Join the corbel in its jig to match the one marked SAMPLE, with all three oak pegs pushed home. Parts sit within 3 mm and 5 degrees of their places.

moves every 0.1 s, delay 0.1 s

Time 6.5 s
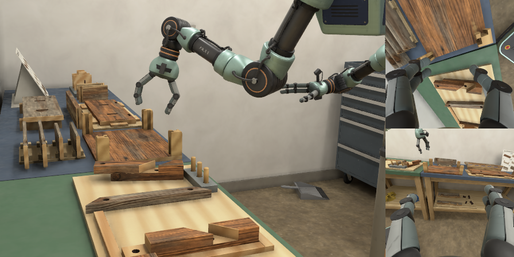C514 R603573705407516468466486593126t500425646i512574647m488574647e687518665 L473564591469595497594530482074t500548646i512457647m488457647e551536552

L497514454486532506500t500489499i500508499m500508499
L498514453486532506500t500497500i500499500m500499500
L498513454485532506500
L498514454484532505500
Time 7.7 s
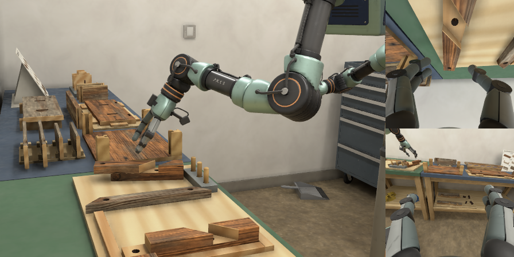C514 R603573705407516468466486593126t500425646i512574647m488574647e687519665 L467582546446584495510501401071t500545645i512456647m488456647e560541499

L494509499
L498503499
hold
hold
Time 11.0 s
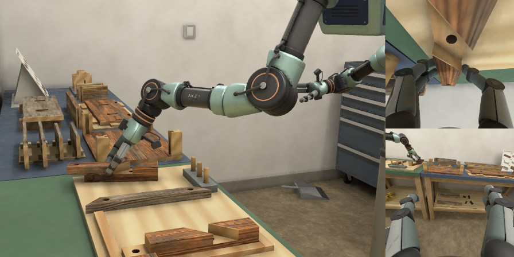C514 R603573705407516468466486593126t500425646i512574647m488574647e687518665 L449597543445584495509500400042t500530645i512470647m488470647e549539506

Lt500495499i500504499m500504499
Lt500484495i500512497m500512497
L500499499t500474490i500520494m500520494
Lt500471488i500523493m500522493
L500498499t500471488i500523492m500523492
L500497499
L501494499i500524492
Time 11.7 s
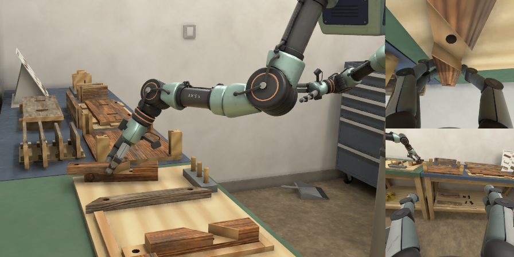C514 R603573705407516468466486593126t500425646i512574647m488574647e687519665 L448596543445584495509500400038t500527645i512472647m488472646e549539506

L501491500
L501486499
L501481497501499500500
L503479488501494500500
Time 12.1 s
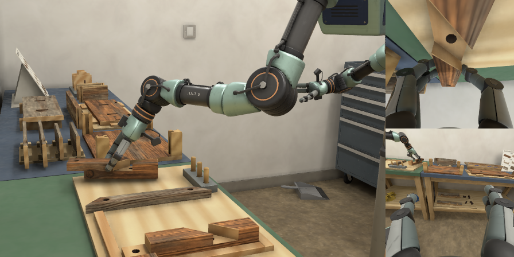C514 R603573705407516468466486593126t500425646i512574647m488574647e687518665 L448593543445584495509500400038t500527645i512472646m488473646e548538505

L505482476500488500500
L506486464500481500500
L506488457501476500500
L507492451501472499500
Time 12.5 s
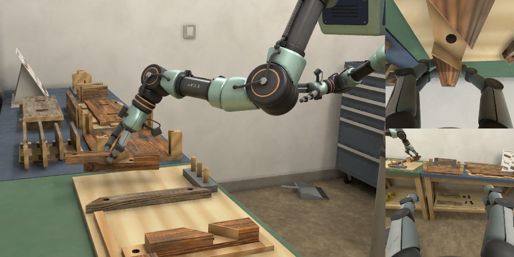C514 R603573705407516468466486593126t500425646i512574647m488574647e687518665 L450586532447584485529501404038t500527645i512472646m488473646e547535495

L507493448500469499500
L509496444499466499500
L510497445500465500500
L512498444500463500500
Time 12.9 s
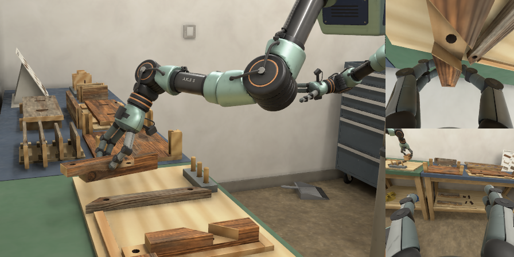C514 R603573705407516468466486593126t500425646i512574647m488574647e687519665 L453584513457584467562501422038t500527645i512472646m488473646e545531489

L513498445499464500500
L515498444499463500500
L516498445499464500500
L517497446500465500500
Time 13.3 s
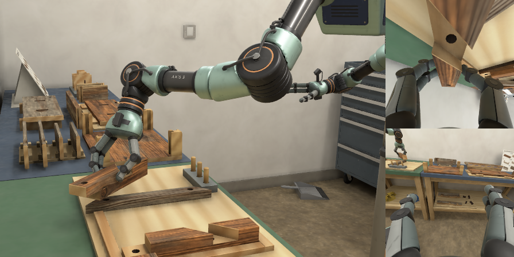C514 R603573705407516468466486593126t500425646i512574647m488574647e687519665 L458584490479584450593501463038t500527645i512472646m488473646e540524483

L516497451500468500500
L516498454500470500500
L515499457500472500500
L513500465501478500500
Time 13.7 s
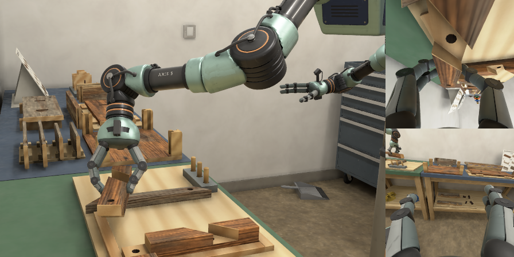C514 R603573705407516468466486593126t500425646i512574647m488574647e687519665 L465584469505584445600500510038t500527645i512472646m488473646e536516476

L511502472501482501500
L507507484500490501500
L503510495500497500500
L501507501
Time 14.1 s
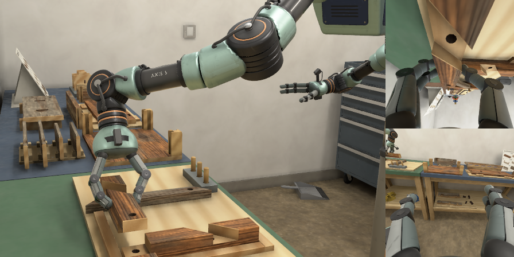C514 R603573705407516468466486593126t500425646i512574647m488574647e687519665 L470586457518584449594501535038t500527645i512472646m488473646e534513476

hold
hold
hold
hold
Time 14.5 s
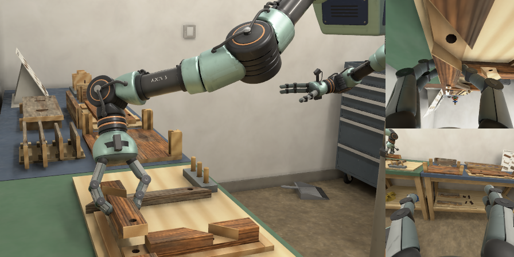C514 R603573705407516468466486593126t500425646i512574647m488574647e687519665 L469588458518584449594500535038t500527645i512472646m488473646e534514476

hold
L501498500
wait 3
L502499500
L502502500
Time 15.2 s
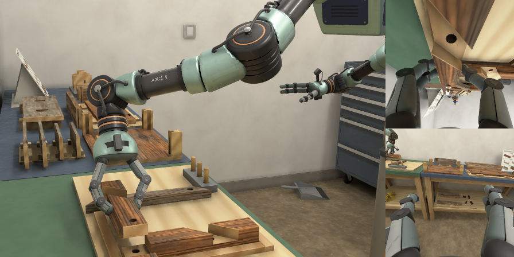C514 R603573705407516468466486593126t500425646i512574647m488574647e687519665 L470588458518584449594500534038t500527645i512472646m488473646e534514476

L503504500
L503504500500501501500
L503504500
L503504500
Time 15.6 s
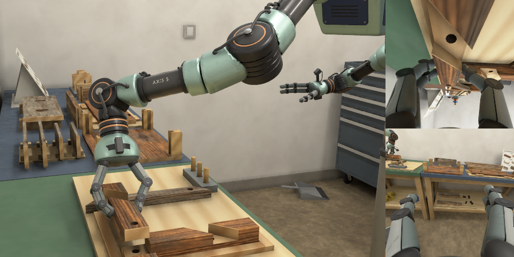C514 R603573705407516468466486593126t500425646i512574647m488574647e687519665 L470589458518584449594501534038t500527645i512472646m488473646e535515476

L502505500
L501505499
L501505499
L502504500
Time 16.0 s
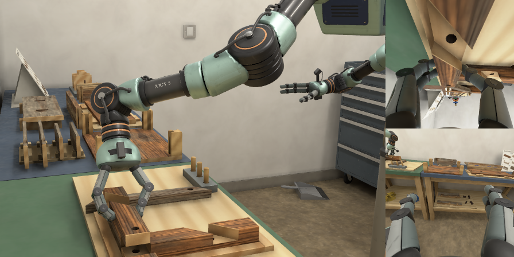C514 R603573705407516468466486593126t500425646i512574647m488574647e687519665 L471592457517584449594501534038t500527645i512472646m488473646e535516477

L502504500
L502504499
L500504498
L499504498500499500500
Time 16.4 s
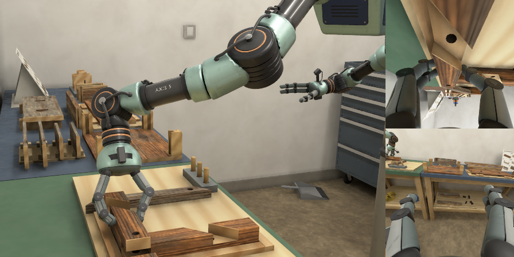C514 R603573705407516468466486593126t500425646i512574647m488574647e687519665 L471594457517584449594501534038t500527645i512472646m488472646e535517478

L499504498
L500504499
L500504499
L500504499
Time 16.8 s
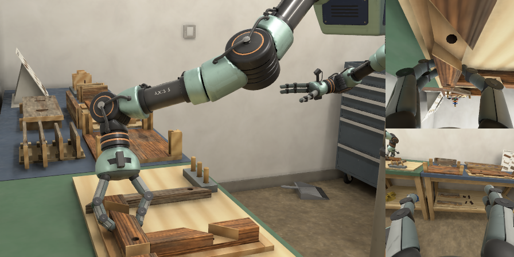C514 R603573705407516468466486593126t500425646i512574647m488574647e687519665 L471596457518584449594501534038t500527645i512473646m488473646e534518481

hold
L500499499
hold
hold
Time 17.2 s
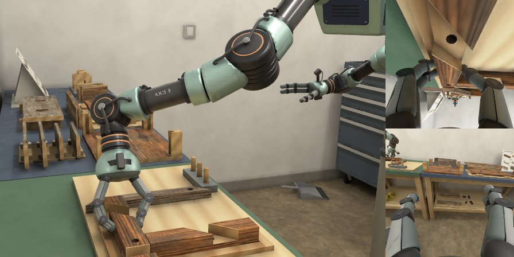C514 R603573705407516468466486593126t500425646i512574647m488574647e687519665 L471597457518584449594501534038t500527645i512473646m488473646e534518481

hold
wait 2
L500500499t500476491i500520494m500520494
L500501499t500489497i500509498m500508498
Lt500501500i500499500m500499500
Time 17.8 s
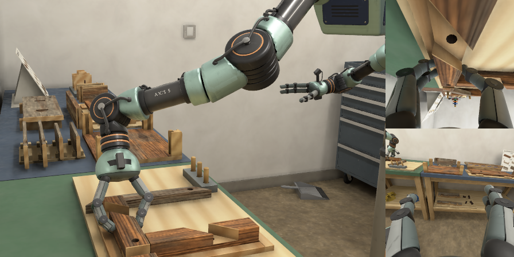C514 R603573705407516468466486593126t500425646i512574647m488574647e687519665 L471597457518584449594501534038t500528645i512473646m488473646e534518481

L501499499t500502500i500498500m500498500
L501496499t500502500i500497500m500497500
L501492499t500503500i500496500m500496500
L501485500t500509500i500492500m500492500
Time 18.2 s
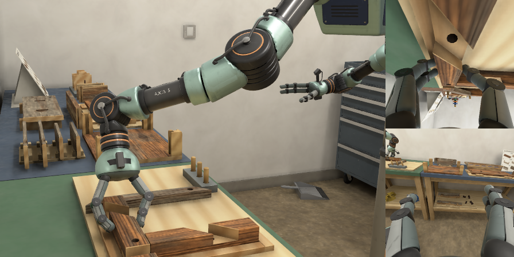C514 R603573705407516468466486593126t500425646i512574647m488574647e687519665 L470596457518584449594501534044t500531645i512470647m488470646e534518481

L501480501501501500500t500510500
L500478504503505500500t500506500
L500481509505510498500
L499484515507515497500
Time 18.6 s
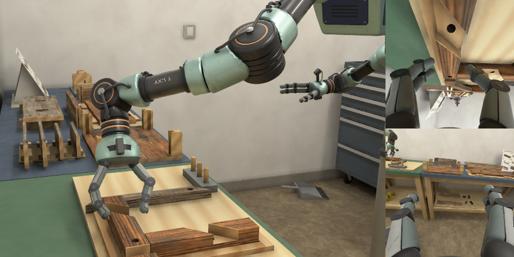C514 R603573705407516468466486593126t500425646i512574647m488574647e687519665 L470589458515585450595500530059t500540645i512463647m488463646e535514475

L499486520509519496500i500499500m500499500
L500489525512523494500
L501491528514526493500
L501493530515528492500
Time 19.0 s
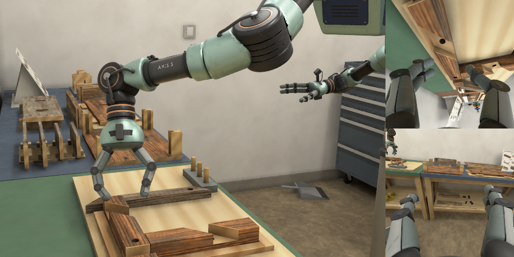C514 R603573705407516468466486593126t500425646i512574647m488574647e687519665 L469583469507592461599490495060t500540645i512462646m488462646e537505466

L502495531515530492500
L503498532516530491500
L505499532517530490500
L506501532518529490500
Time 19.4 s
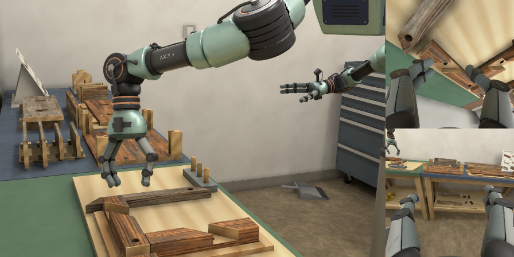C514 R603573705407516468466486593126t500425646i512574647m488574647e687519665 L470582481506597476589484457060t500540645i512462646m488462646e537502464

L508502531518529490500
L509503529517527491500
L510504528516526491500
L510506524515523491500
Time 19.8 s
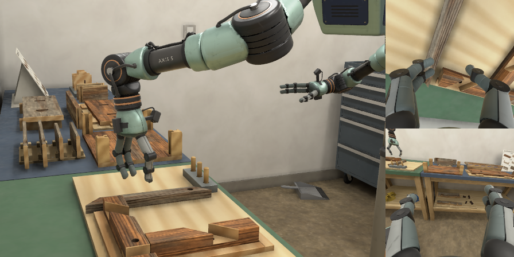C514 R603573705407516468466486593126t500425646i512574647m488574647e687519665 L474584495515599499559490420060t500540645i512462646m488462646e536505467

L511508522514520491500
L511510517512516493500
L511512514509512494500
L509515508
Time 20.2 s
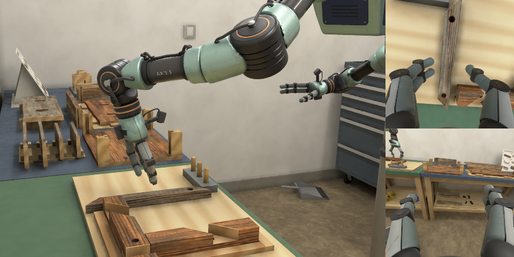C514 R603573705407516468466486593126t500425646i512574647m488574647e687519665 L478587503526596510539499408060t500540645i512462646m488462646e536511472

L507515504
L504510500
L503504500500500500500
L501500499
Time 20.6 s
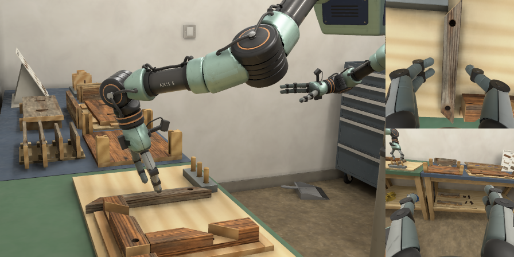C514 R603573705407516468466486593126t500425646i512574647m488574647e687518665 L480593505529595511535500406060t500540645i512462646m488462646e537516476

hold
L500500499t500496500i500504500m500504500
L501505499t500495500i500505500m500505500
L501510499500501500500i500505500
L501514499t500495500i500505500m500505500
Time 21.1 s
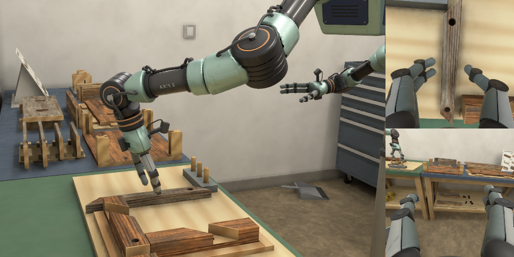C514 R603573705407516468466486593126t500425646i512574647m488574647e687519665 L480595505529595511535500406052t500536645i512466647m488466646e537517477

L501514500t500495500i500505500m500505500
L501511500i500505500m500505500
L501507500t500496500i500505500m500505500
L500503499t500496500i500505500m500505500
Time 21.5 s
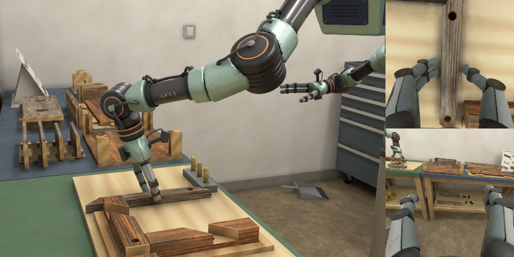C514 R603573705407516468466486593126t500425646i512574647m488574647e687519665 L480600505529595511534500406042t500531645i512472647m488472646e537520480

Lt500496500i500505500m500505500
Lt500496500i500505500m500505500
Lt500496500i500505500m500505500
Lt500499500i500499500m500499500
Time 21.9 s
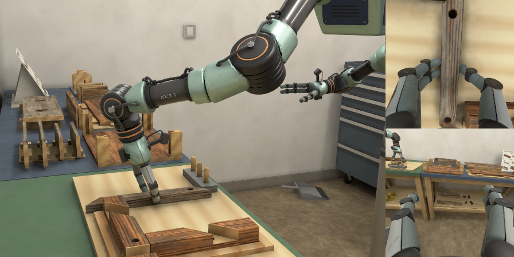C514 R603573705407516468466486593126t500425646i512574647m488574647e687519665 L480600505529595511534500406034t500527645i512476647m488476647e537520480

L501500499t500490497i500508498m500507498
Lt500480493i500516495m500515495
Lt500472488i500523491m500523492
L501498499m500522492
L501497499t500473488i500523491m500522492
L501495500
L501492500
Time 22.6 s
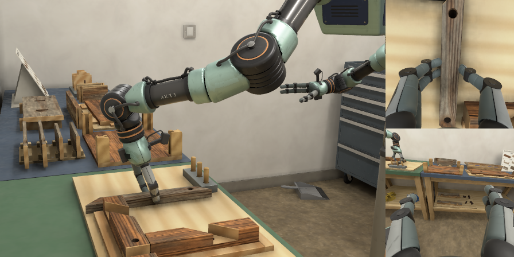C514 R603573705407516468466486593126t500425646i512574647m488574647e687519665 L480600505529595511534500406030t500524645i512477646m488477646e537520480

L501486499
L501480499
L501473499
L501469499
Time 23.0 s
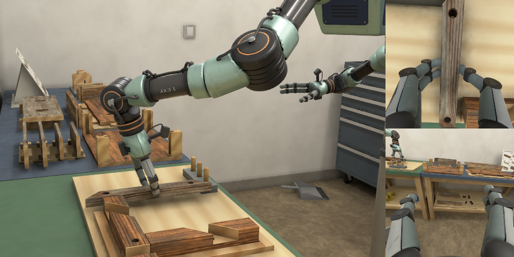C514 R603573705407516468466486593126t500425646i512574647m488574647e687519665 L480595505529595511534500406030t500524645i512477646m488477646e537517477

L501467499
L501467500
L501473500
L501480500
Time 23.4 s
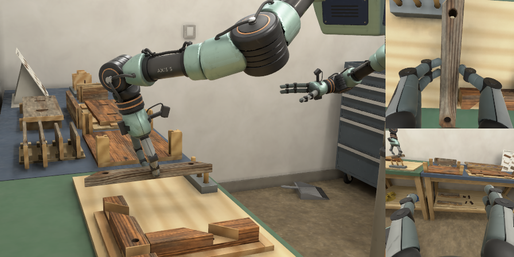C514 R603573705407516468466486593126t500425646i512574647m488574647e687519665 L480582505529595510534500406030t500524645i512477646m488477646e536509470

L501489500
L500495499
hold
hold
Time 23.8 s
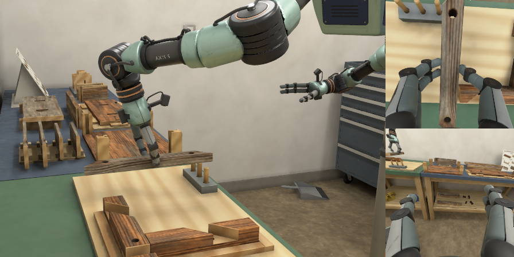C514 R603573705407516468466486593126t500425646i512574647m488574647e687519665 L480577505529595510534500406030t500524645i512477646m488477646e535504467

hold
B495504501
B486510502
L502499498 B475518503
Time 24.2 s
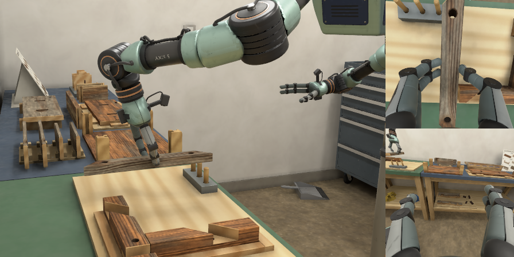C514 R603574705407516468466487593126t500425646i512574647m488574647e687519665 L480577504529595510535500406030t500524645i512477646m488477646e535504467

B465524504
B457531506
B451535507
B446538507
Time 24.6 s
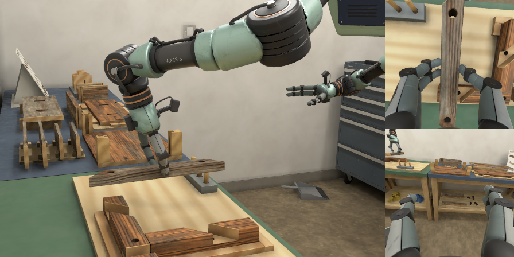C514 R608573686407516467464486592126t500425646i512574647m488574647e692518651 L488577484529595511536500407030t500524645i512477646m488477646e541503450

B445538507
B445539507
B447538507
B451534507
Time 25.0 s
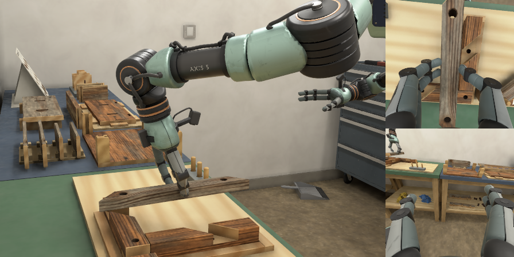C514 R615573660408516465463486592126t500425646i512574647m488574647e699518626 L499577455528595512538500407030t500524645i512477646m488477646e553504423

B457530506
B465525505
B475518503
B485511502
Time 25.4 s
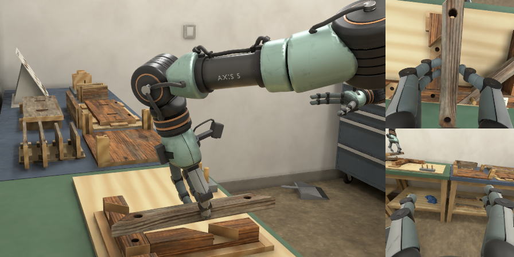C514 R620572639408516463461486591126t500425646i512574647m488574647e705519606 L508577433528595513539501408030t500524645i512477646m488477646e563504401

hold
hold
hold
hold
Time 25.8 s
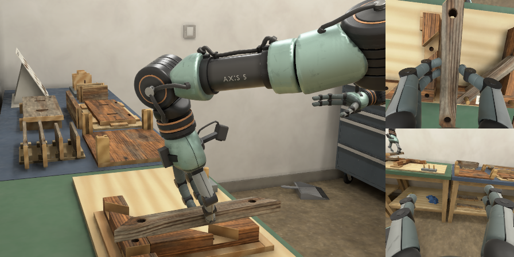C514 R620573638408516463461486591126t500425646i512574647m488574647e706519602 L508577431528595512539500408030t500524645i512477646m488477646e565504397

hold
hold
L499498501500494501500
L496498507500487501500
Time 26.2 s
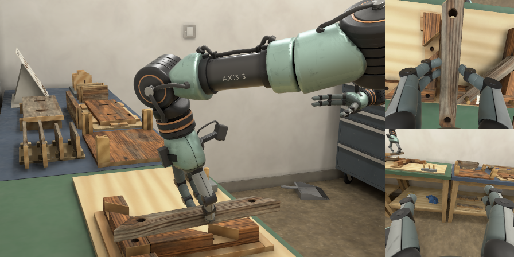C514 R621573637408516463461486591126t500425646i512574647m488574647e706518602 L509577431528595512540500408030t500524645i512477646m488477646e565504396

L494498511500481501500
L493498512500477501500
L492497513500473501500
L491496514500470501500
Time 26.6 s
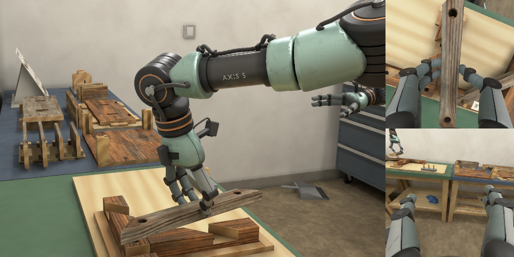C514 R620573638408516463461486591126t500425646i512574647m488574647e706519602 L505577436522596519565500424030t500524645i512477646m488477646e565504396

L490497515501468501500
L488497516501466501500
L487497517500465500500
L487497518500464500500
